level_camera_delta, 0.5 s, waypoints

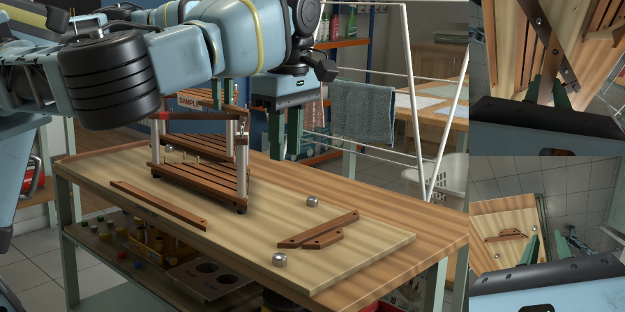R 78 241 828, 0 100 0, -68 0 -74, 31. L -30 283 1384, 0 100 0, 74 0 68, 25. Base. Camera 510, 0 29 96, 100 0 0

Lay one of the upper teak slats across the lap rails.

R500500500500500501500 L500518500500500500475 B500500500
